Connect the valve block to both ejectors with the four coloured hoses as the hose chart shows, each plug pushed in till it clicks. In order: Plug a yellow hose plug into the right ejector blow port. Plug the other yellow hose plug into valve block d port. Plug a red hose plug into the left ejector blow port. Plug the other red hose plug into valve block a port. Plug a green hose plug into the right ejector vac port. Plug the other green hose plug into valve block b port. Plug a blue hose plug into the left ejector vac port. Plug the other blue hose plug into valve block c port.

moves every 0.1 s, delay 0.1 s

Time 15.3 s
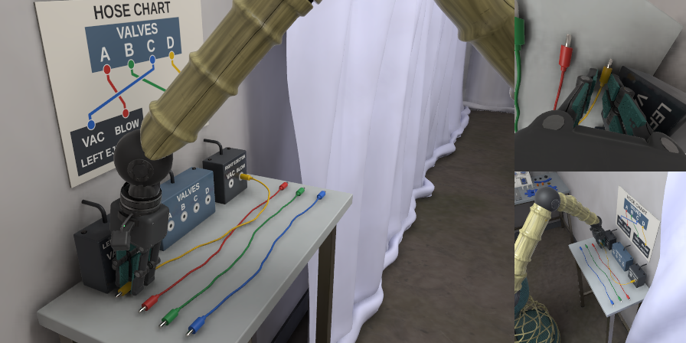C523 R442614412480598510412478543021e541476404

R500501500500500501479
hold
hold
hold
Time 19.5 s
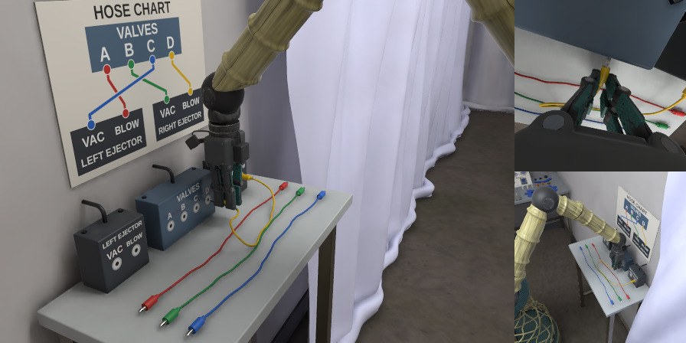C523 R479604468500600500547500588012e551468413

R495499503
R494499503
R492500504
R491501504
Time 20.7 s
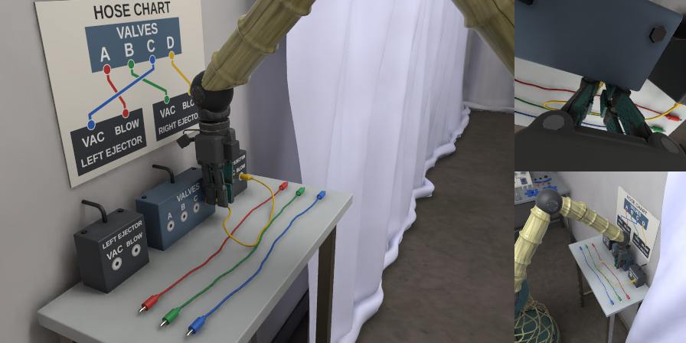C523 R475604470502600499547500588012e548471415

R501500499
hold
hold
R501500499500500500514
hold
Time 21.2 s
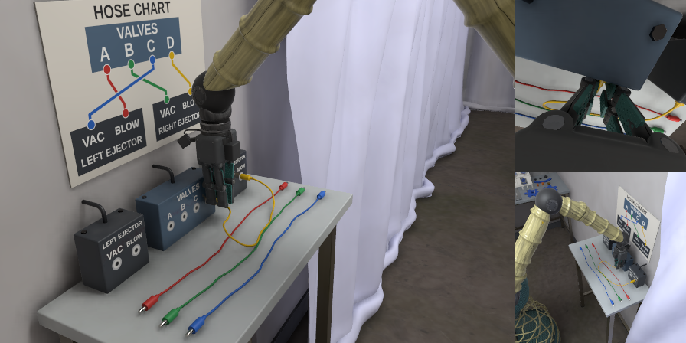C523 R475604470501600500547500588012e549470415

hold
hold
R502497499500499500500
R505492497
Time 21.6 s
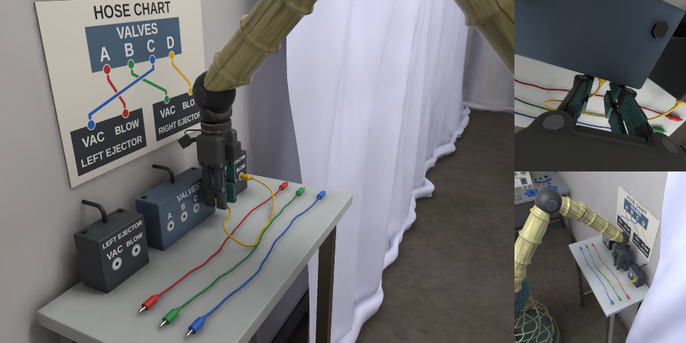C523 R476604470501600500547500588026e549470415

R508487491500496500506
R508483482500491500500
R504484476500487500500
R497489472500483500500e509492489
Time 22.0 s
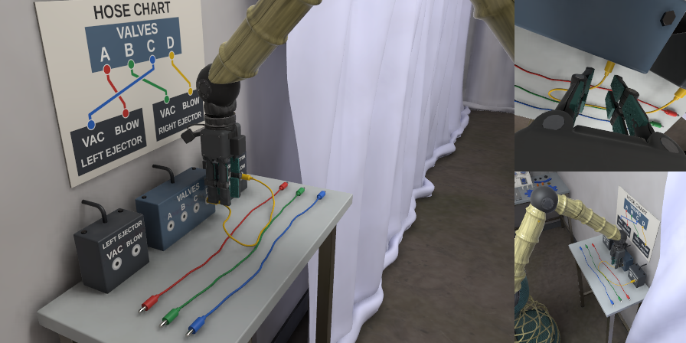C523 R479598464500600500538500592032e555464411

R492495471500482500500
R490496470500482500500
R490496470499481500500
R491497470499481500500
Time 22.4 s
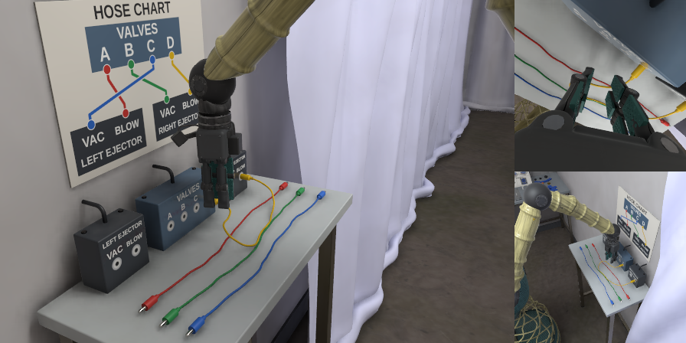C523 R476595451501600500512500599032e558462408

R490498471500481500500
R490498472500482500500
R489498471500482500500
R489500472499481501500
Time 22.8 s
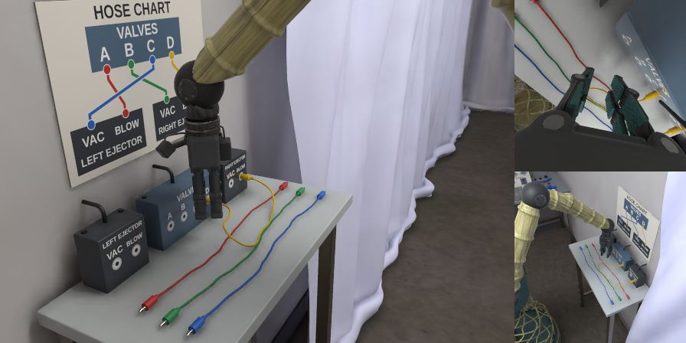C523 R472595440501600500486500599032e558462407

R488502472499481501500
R488503473500482500500
R487504473500482500500e493505497
R486505473499481500500e492506500
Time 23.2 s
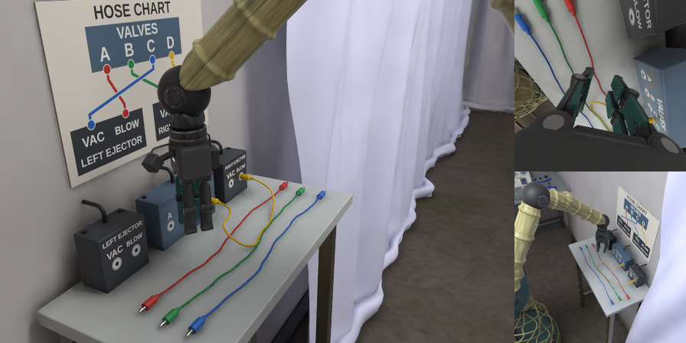C523 R466596426501600500455500589032e556463406

R486506474499481500500
R486507475500481501500
R486507475500482501500
R486507474499482500500
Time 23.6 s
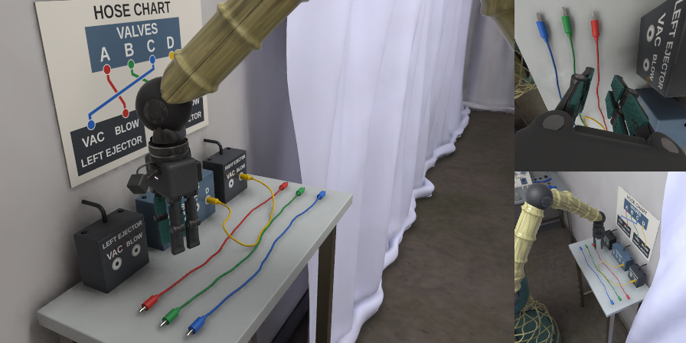C523 R461598416501600500434500575032e553465406

R487507475499482500500
R487507478500483501500
R490505482500487501500
R494503488500492500500
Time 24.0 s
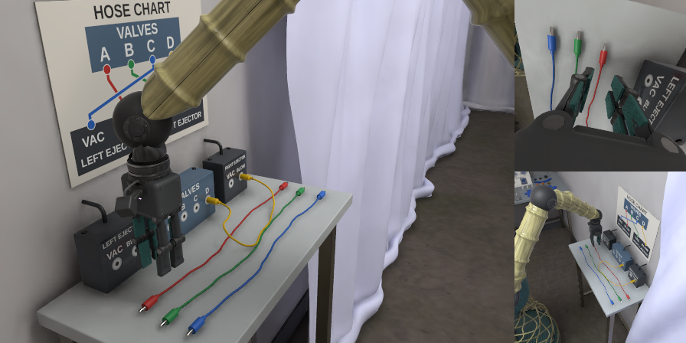C523 R454602405501600500415500552032e548470407

R497501494500495500500
hold
R500500499
hold
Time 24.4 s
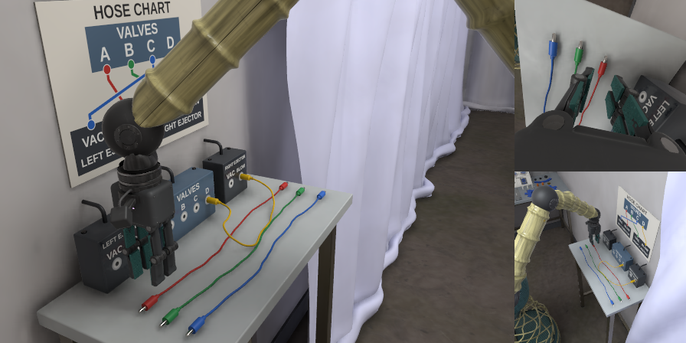C523 R453602402501600500412500547032e547471407

hold
R500504500
R501509500500500501500
R501515500500501501500
R501519500
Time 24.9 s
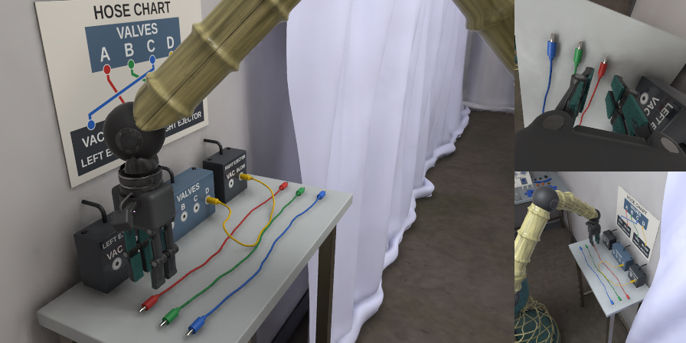C523 R453605402500600500412500547032e545472407

R501519499
R501516499
R501512500
R500508500
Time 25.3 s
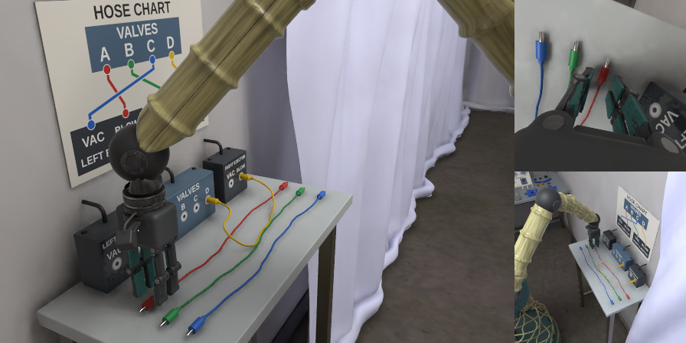C523 R454613402500600500412500548032e542475407

R500505500
hold
hold
R501500500500500500468
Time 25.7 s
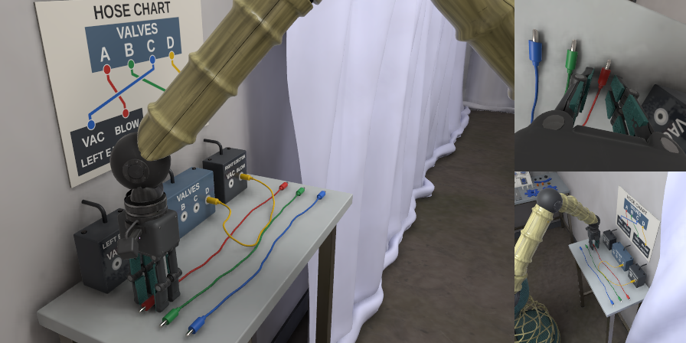C523 R453615402500600500412500548032e541476407

hold
hold
hold
hold
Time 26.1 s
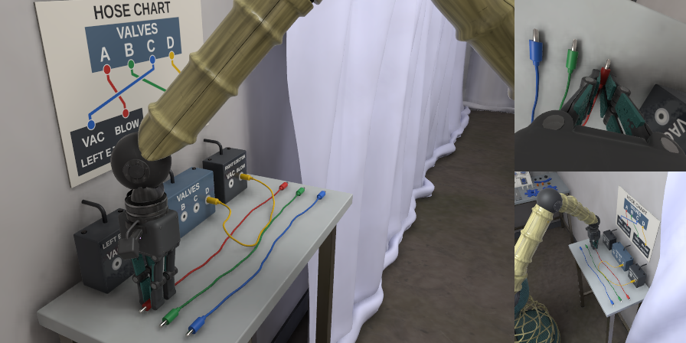C523 R454615402500600500412500548012e541476407

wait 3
R500493500500501500500
R500486500500503500500
R500476500500506500500
R500470501500510500500e514486490
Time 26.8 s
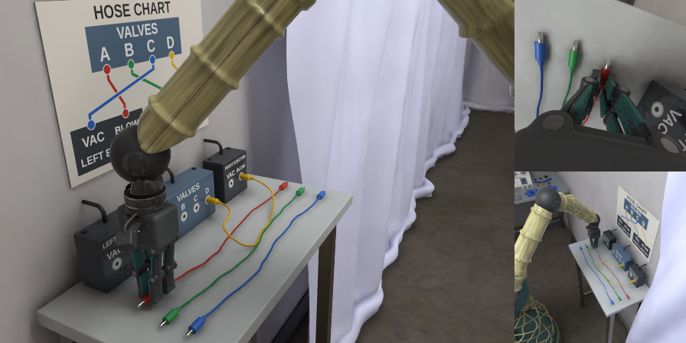C523 R454609402500600500415500552012e544473406

R501475502500514500500e512488488
R502485503499517500500e508492488
R502491504499518500500
R503492505500518499500
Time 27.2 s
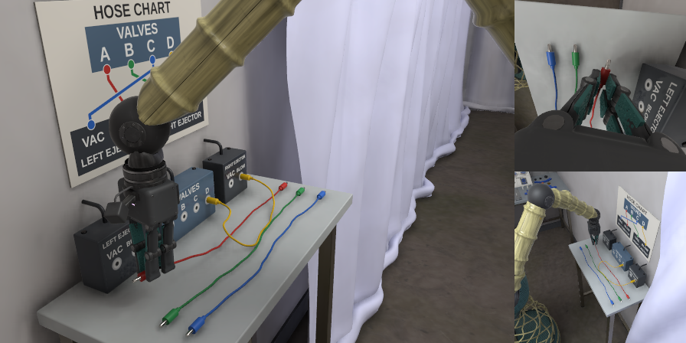C523 R454601404499600499430500571012e549469401

R503494505500517499500e503497496
R502495504500517500500e504497503
R503497505500518500500e503498500
R503499505500518500500e502498500
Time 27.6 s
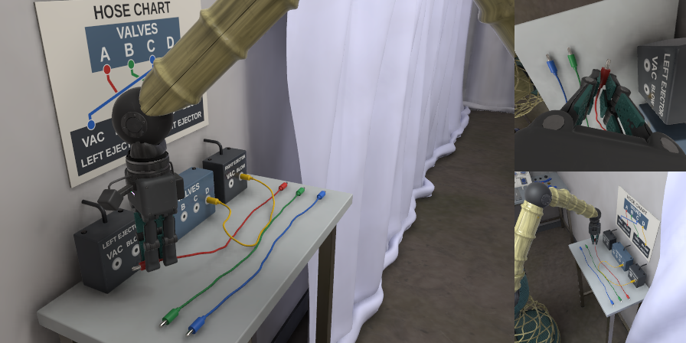C523 R456599406499600500452500588012e550467400

R503500504500518500500e501499503
R503501505500518500500e501500500
R502502505500518500500e500500501
R502502504500518500500e500500504
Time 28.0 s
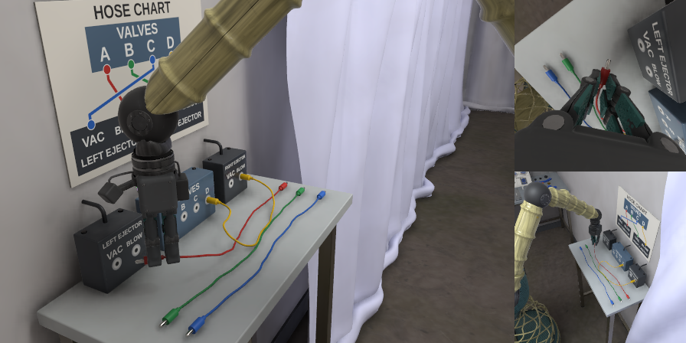C523 R457599408499600500478500598012e551467400

R503502504500518499500e500500498
R504502505500518499500e500500493
R503502505500517500500e500499497
R503502505500517500500e500500502
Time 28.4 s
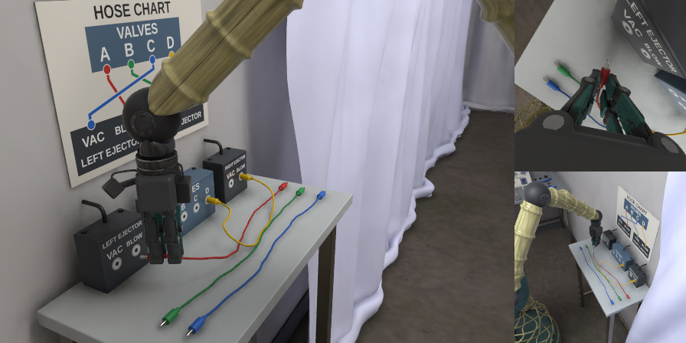C523 R458600410499600500505500600012e550467399

R503502505500518500500
R502502505500518500500e500500501
R499503504500516500500e498502508
R496505506500513500500e495505504
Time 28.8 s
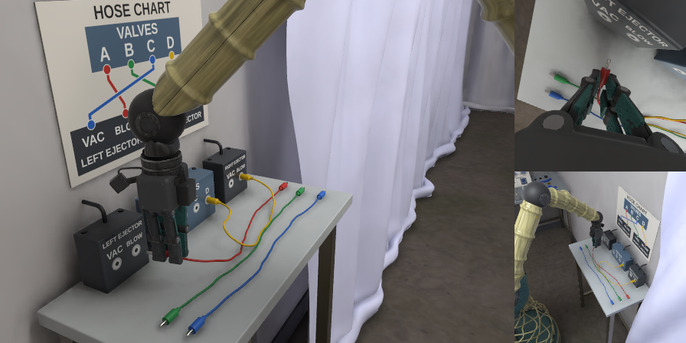C523 R459601412499600500532500595012e550467400

R492506508500511500500e491507499
R489506507500509500500
R489506506500507500500
R490506506500505500500
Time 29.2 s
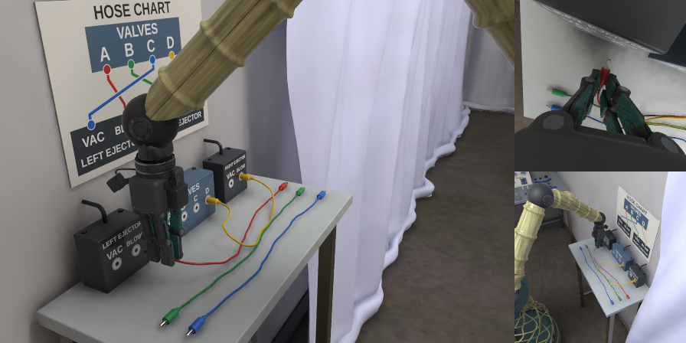C523 R454604415500600500545500589012e546471400

R494502503500503500500
hold
hold
R501500500
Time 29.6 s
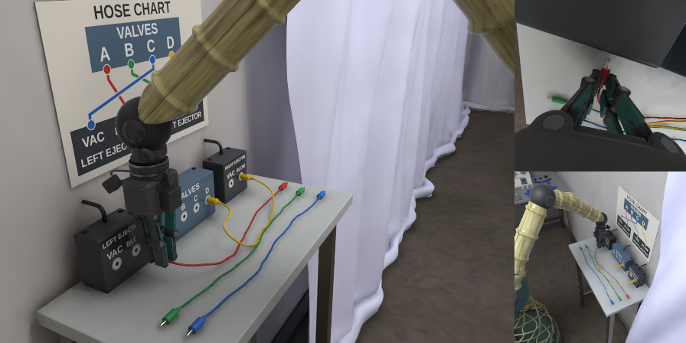C523 R453605416500600500547500588012e545472400

R500501501
R498500502
R496500503500500499500
R495500503
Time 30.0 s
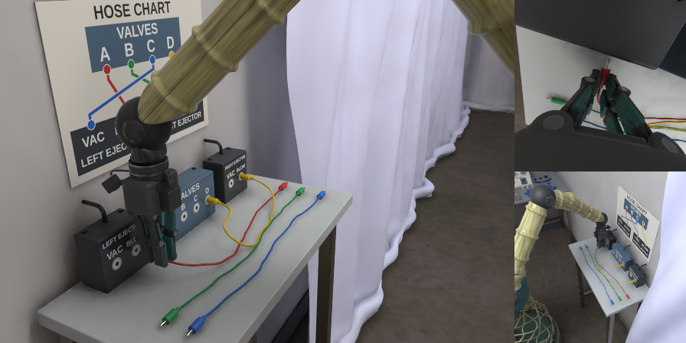C523 R452605417500600500547500588012e544472401

R494500503
R494499503
R495499503
R494500503
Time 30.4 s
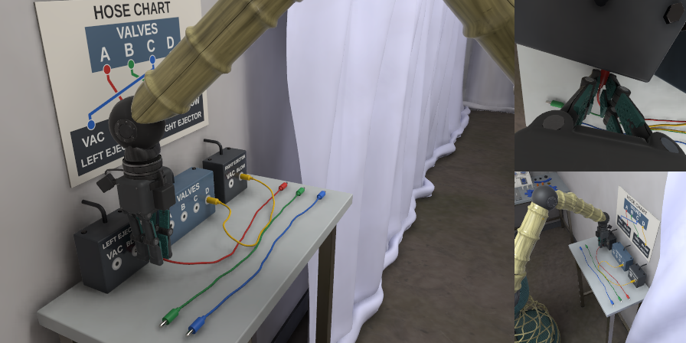C523 R450605418501600500547500588012e543474401

R492500504
R490500505
R491500505
R492500504
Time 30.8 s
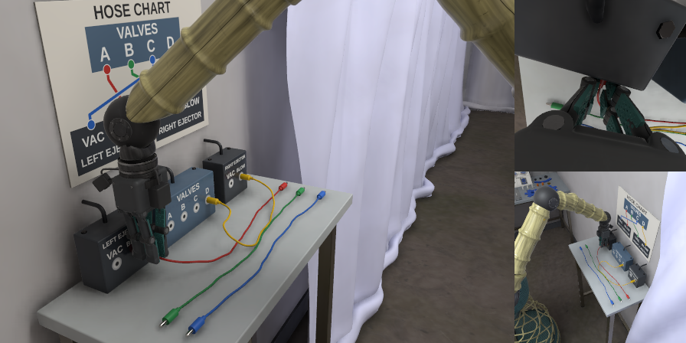C523 R448605419501600500547500588012e541476403

hold
hold
R498500501
R501500499
hold
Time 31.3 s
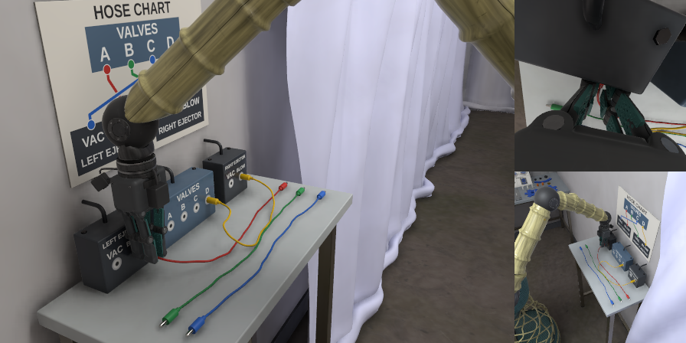C523 R447605419501600500547500588012e541475402

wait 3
R501499499
hold
R502499498
hold
hold
R502499498499500500514
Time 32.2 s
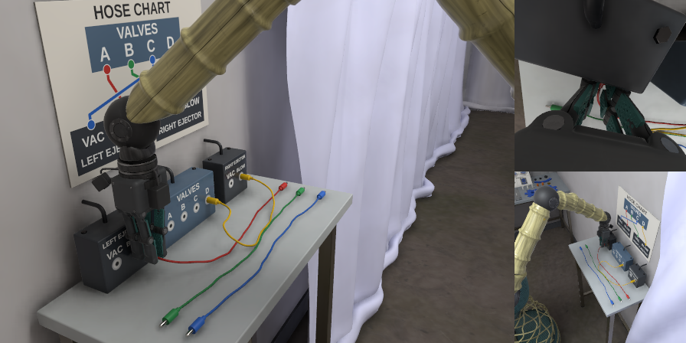C523 R447605419500600500547500588012e541475402

hold
hold
hold
R502497499
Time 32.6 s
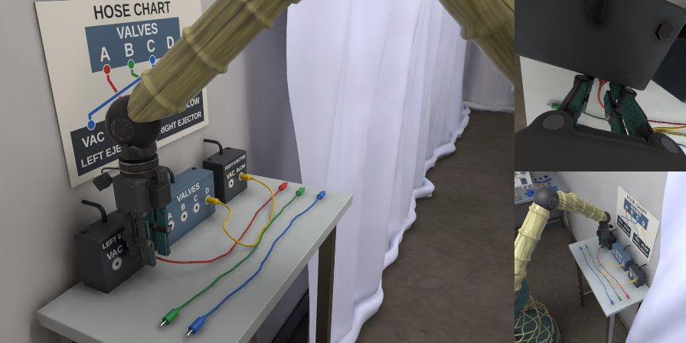C523 R448605419500600499547501588026e542475402

R505493497500501500500
R512487499500504500500
R521482506501508500500
R527483517500513500506
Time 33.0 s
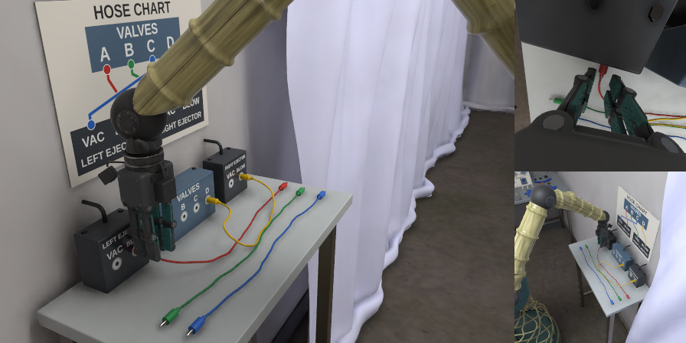C523 R453600420500600500553500585026e547470400

R528489528500516500500
R528494536500518499500
R527496537500519499500
R528496537500519500500
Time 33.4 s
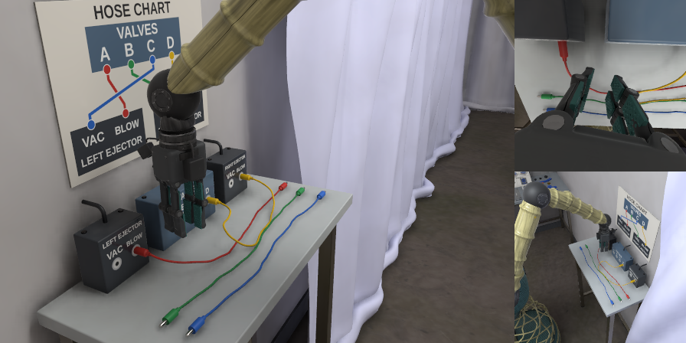C523 R464596432500600500571500570032e553465402

R528496537501518500500
R527497537501518499500
R527498537500519499500
R526499537500519499500
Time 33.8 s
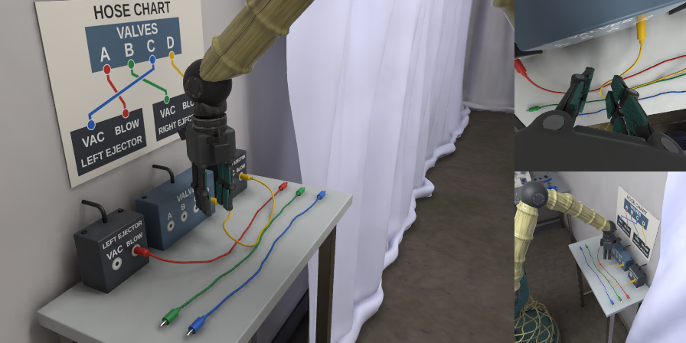C523 R478595450500600500590501544032e559461406

R526500538501518499500
R525502538501518500500
R524503537501518500500
R524504537501518499500
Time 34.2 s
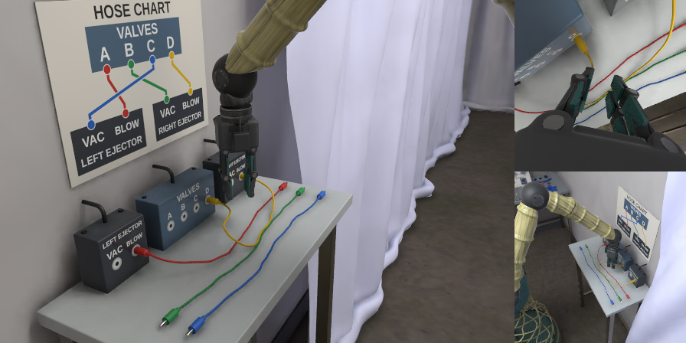C523 R489595467499600500599501517032e561461411

R523504538500519499500
R522506538500519500500
R522507538501518500500
R522507538501518499500
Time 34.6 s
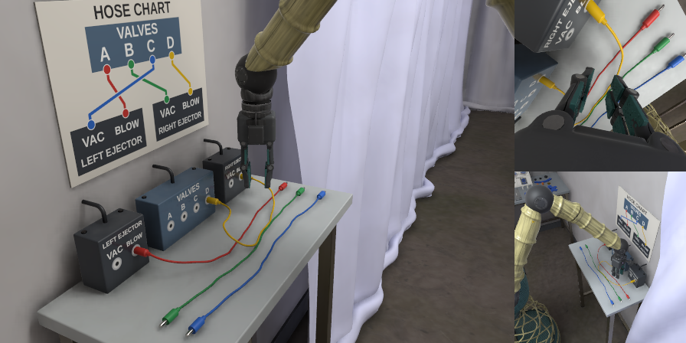C523 R499598484500600500599500488032e560462417

R521507538501519499500
R520507536501518500500
R520507533501516500500
R516505526501513500500
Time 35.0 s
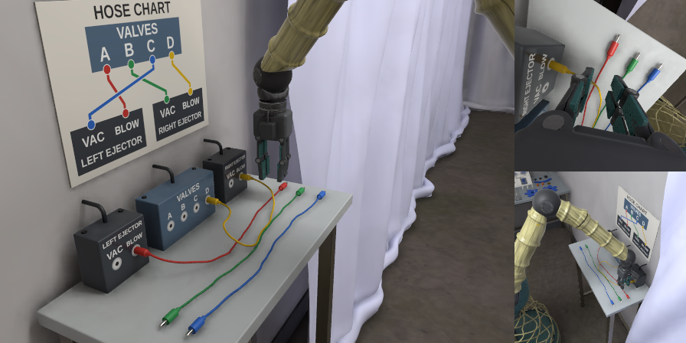C523 R508601501500600500592500462032e558466425

R510503517501509500500
R505501508501504499500
R502500503
R500499500500500500500
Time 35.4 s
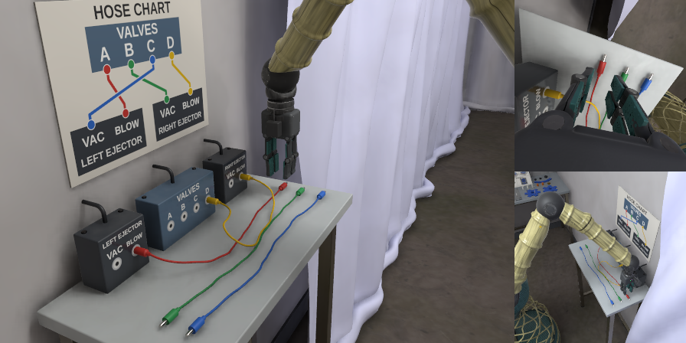C523 R511602506501600501589500454032e557467427

R500499500
hold
hold
hold
R499500500
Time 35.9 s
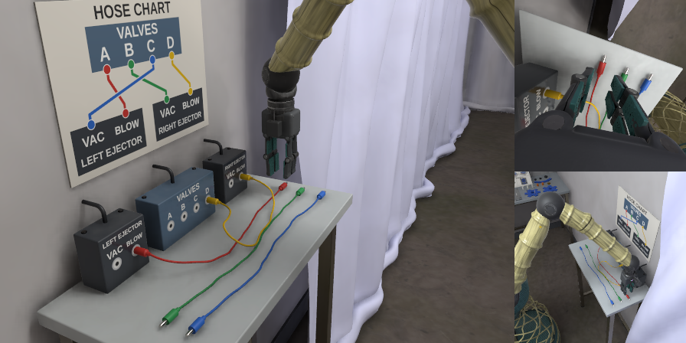C523 R511602506500600501589500454032e557467427

hold
hold
hold
R499506500
R499514500500500501500
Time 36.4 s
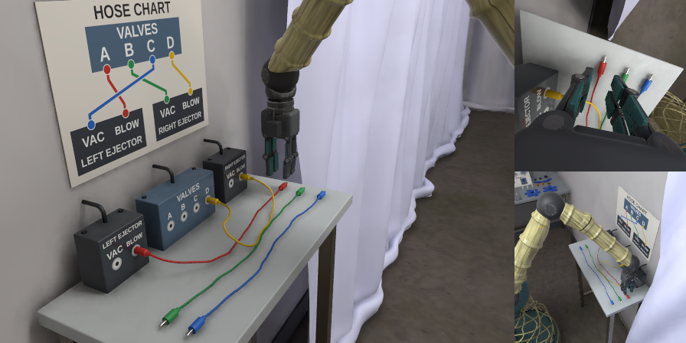C523 R510602506500600501589500454032e556468428

R499520500
R499522500
R499520500500501500500
R500515500
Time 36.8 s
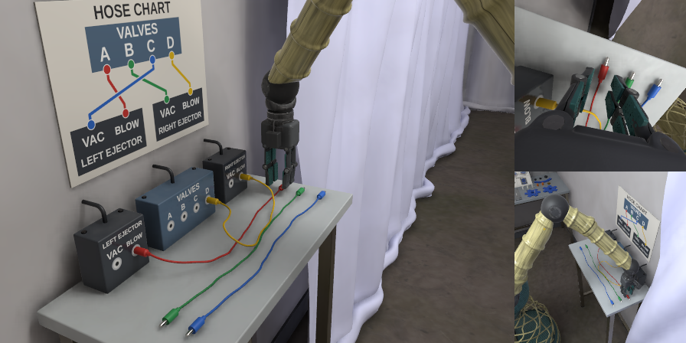C523 R510611506500600500589500454032e553471432

R501508500
hold
hold
R500499499500500500468
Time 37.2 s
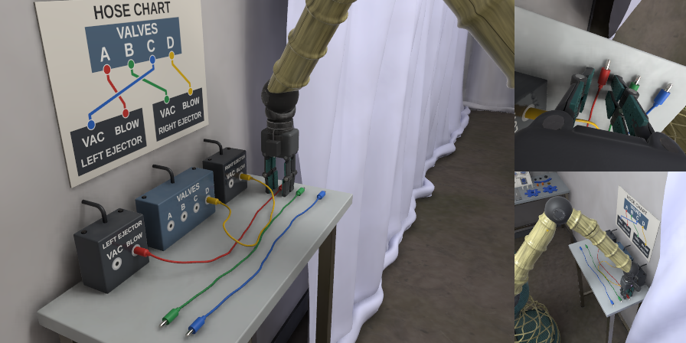C523 R510614506500600500588501453032e553472433

hold
hold
hold
hold
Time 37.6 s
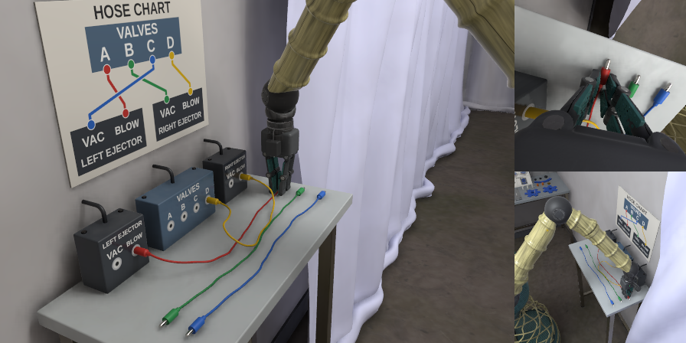C523 R510614506500600500588501453012e553472433

hold
R500494500500499500500
R500486500500497500500
R499475497500494500500
R496466493500491500500
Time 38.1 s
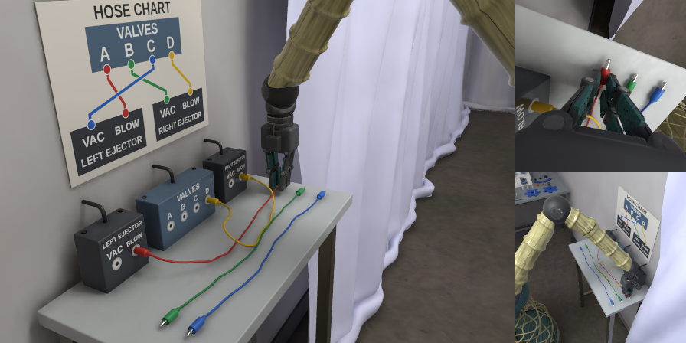C523 R510610506500600500590500456012e554471432

R490464484500486500500
R486468475500483500500
R483471470500482500500
R482473469500482500500
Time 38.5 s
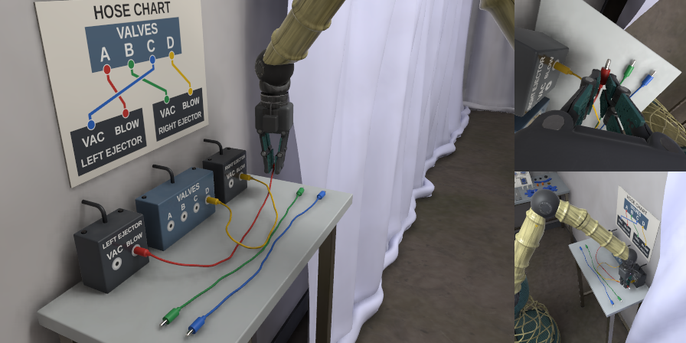C523 R504594496499600501598501481012e562462422

R483479468499483500500
R482484467499482500500
R482491468499482500500
R482497468499482500500
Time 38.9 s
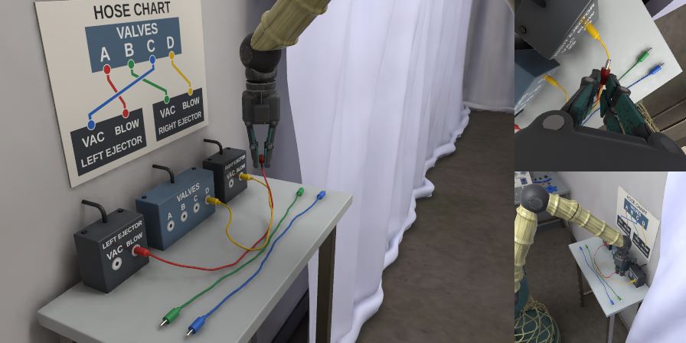C523 R497586482500600500600500508012e566458415

R482503467500482500500
R482508466500482501500
R482511466499482501500
R482511466499482500500
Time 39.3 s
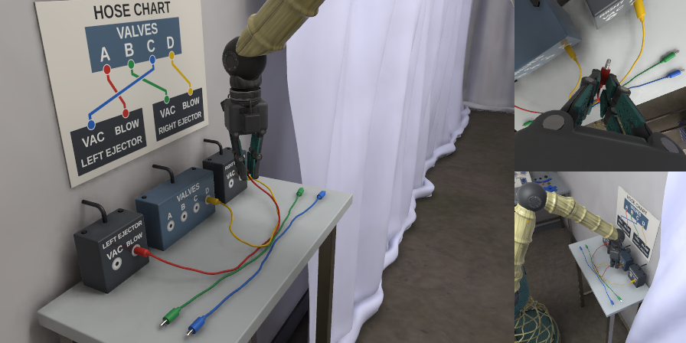C523 R490589469499600500595501532012e566457413

R481512467500482500500
R481512466500482501500
R482511466500482501500
R483511467499482500500
